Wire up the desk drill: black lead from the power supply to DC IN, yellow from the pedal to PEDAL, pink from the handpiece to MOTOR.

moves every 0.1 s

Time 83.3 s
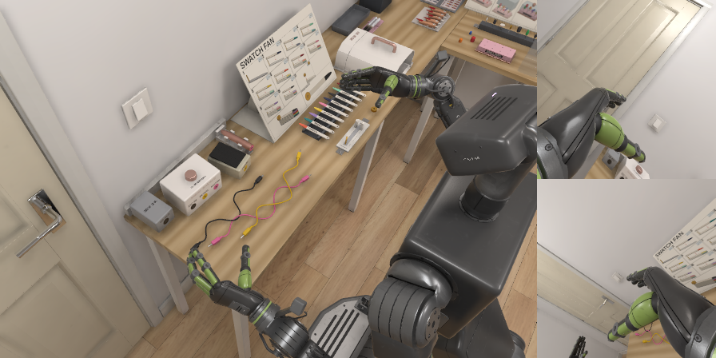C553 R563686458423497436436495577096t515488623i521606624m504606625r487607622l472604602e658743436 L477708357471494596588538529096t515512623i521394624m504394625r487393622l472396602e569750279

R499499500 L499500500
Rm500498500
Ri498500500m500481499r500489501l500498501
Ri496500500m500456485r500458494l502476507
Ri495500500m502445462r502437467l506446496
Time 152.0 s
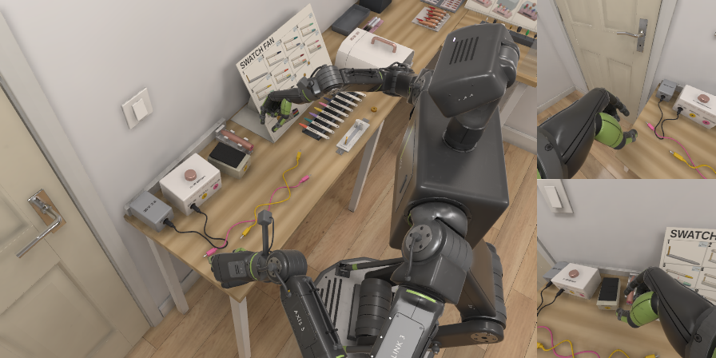C553 R505734475460580456426500567017t515525625i515569625m507543575r490540566l478539560e606725514 L477733368485580559597500524017t515476624i515431626m507457574r490459566l479461559e541702276

B499497497
B495489489
B490477478
R504499504 B485465466
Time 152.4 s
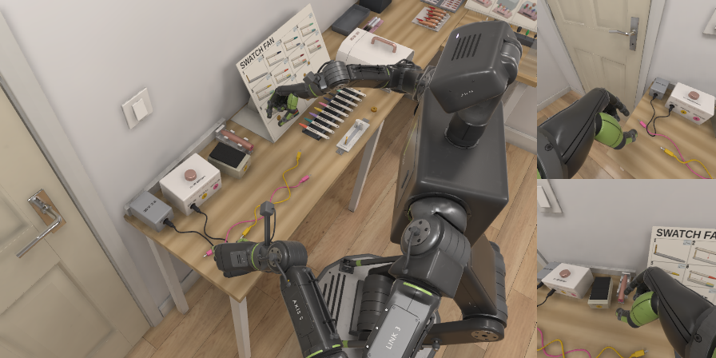C553 R513734484458580458429500571017t515525625i515569625m507543575r490540566l478539560e614725518 L480734378488579560598500520017t515476624i515431626m507457574r490459566l479461559e541702283

B481456457
L503497505 B477449450
B474444445
B473443443
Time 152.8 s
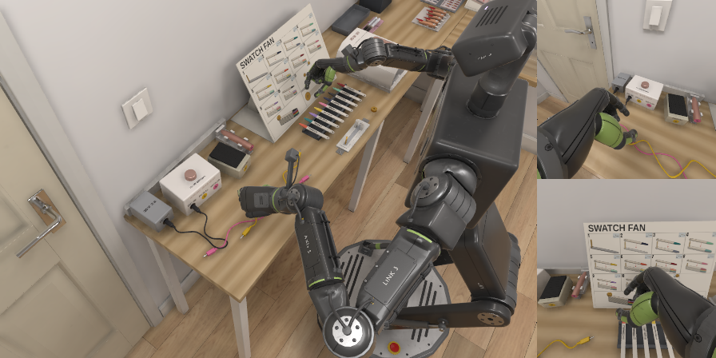C553 R545734517452580465441500581017t515525625i515569625m507543575r490540566l478539560e647725533 L496733418497580560600500504017t515476624i515431626m507457574r490459566l479461559e540702311

B473444444
B475447447
B478452452
L499500498 B483461461
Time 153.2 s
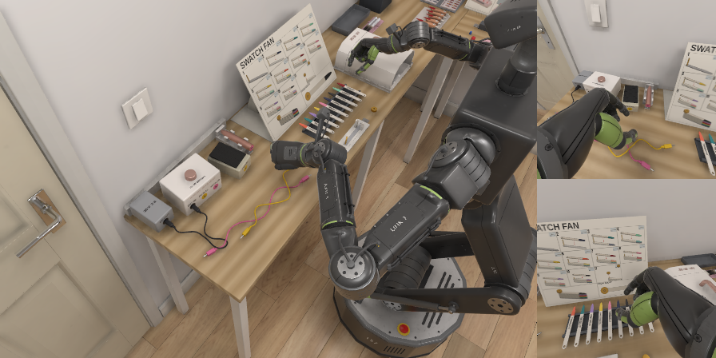C553 R581734543447580472454500589017t515525625i515569625m507543575r490540566l478539560e685725543 L518733453506580560599501489017t515476624i515431626m507457574r490459566l479461559e545702341

B487471472
B492482483
hold
L498500498
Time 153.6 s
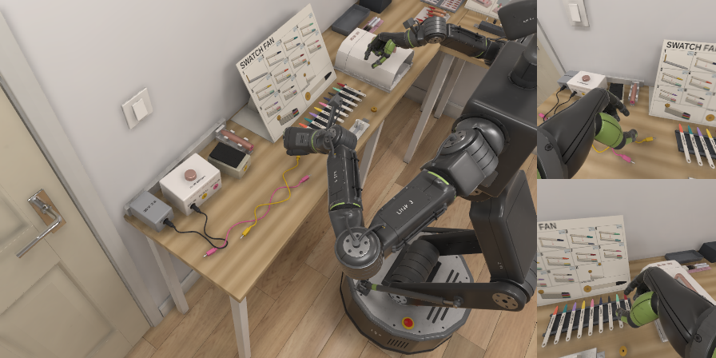C553 R592734549445580475458500591017t515525625i515569625m507543575r490540566l478539560e699725545 L525733461509580560599501485017t515476624i515431626m507457574r490459566l479461559e548702352

hold
hold
L503498502500501500500
hold
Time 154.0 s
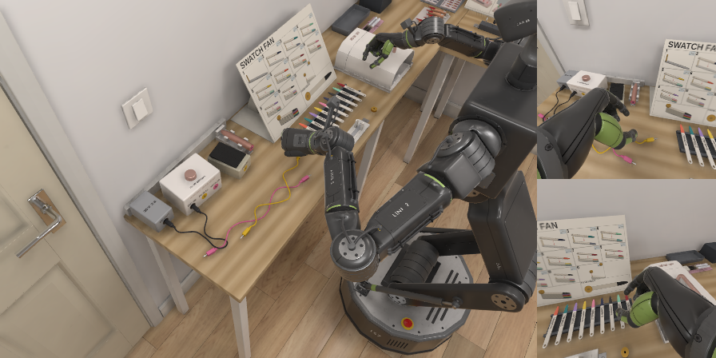C553 R591734549446580475458500591017t515525625i515569625m507543575r490540566l478539560e699725545 L524733461510580560599500484017t515476624i515431626m507457574r490459566l479461559e547702352

hold
hold
hold
L502505501
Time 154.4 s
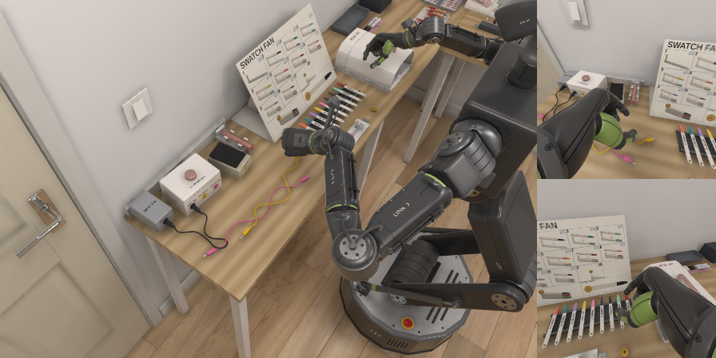C553 R591734549446580475458500591017t515525625i515569625m507543575r490540566l478539560e699725545 L524733461509580560599500484017t515476624i515431626m507457574r490459566l479461559e548702352

L504513504500501500500
L506524508500503500500
L507534510500504500500
L508542512500504500500
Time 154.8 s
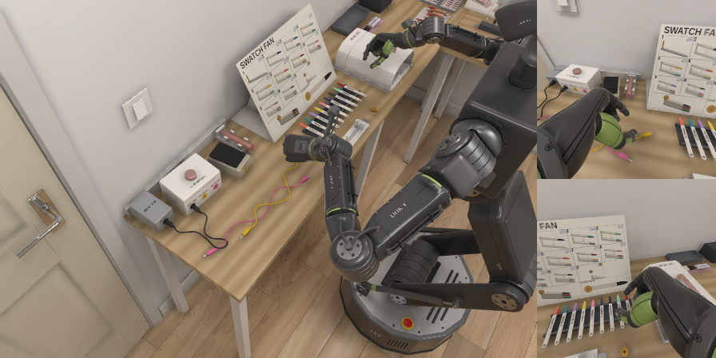C553 R591734549446580475458500591017t515525625i515569625m507543575r490540566l478539560e699725545 L526743464512580559598500480017t515476624i515431626m507457574r490459566l479461559e548708354

L509544513500504500500
L509539512500503500500
L507530509500503500500
L504518505
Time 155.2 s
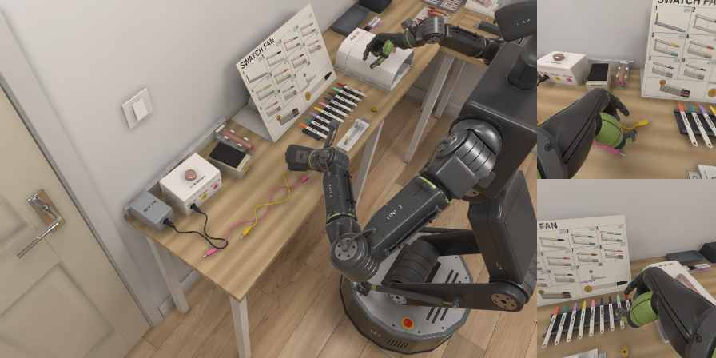C553 R591734549446580475458500591017t515525625i515569625m507543575r490540566l478539560e699725545 L529760469515580558597500475017t515476624i515431626m507457574r490459566l479461559e551718358

L502508502
L501502500
hold
hold
L500502503e498500503
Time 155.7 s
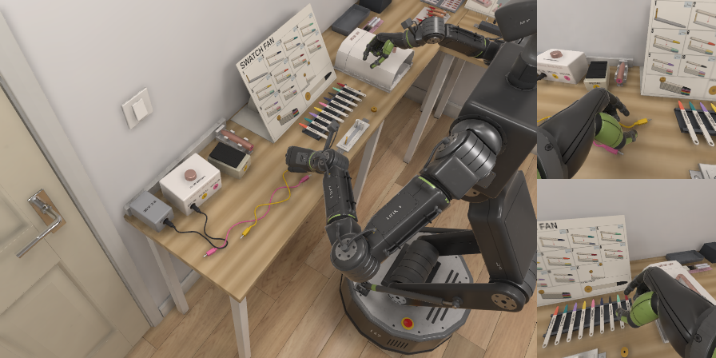C553 R591734549446580475458500591017t515525625i515569625m507543575r490540566l478539560e699725545 L530763470515580558597500475017t515476624i515431626m507457574r490459566l479461559e551719359

L500505507
L499511513
L498516517
L498518517
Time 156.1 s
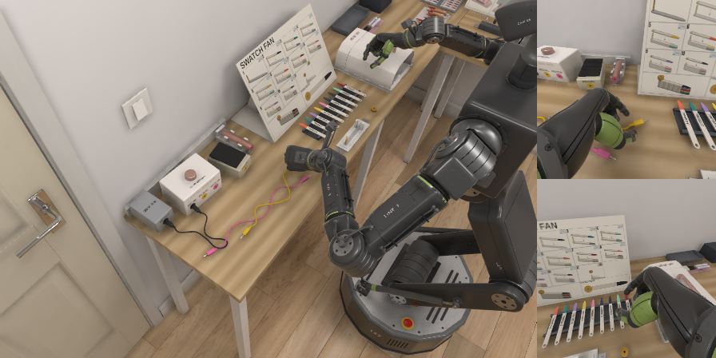C553 R591734549446580475458500591017t515525625i515569625m507543575r490540566l478539560e699725545 L529768475516580558597499475017t515476624i515431626m507457574r490459566l479461559e551724364

L500518513
L501515508
L501511504
L501506501
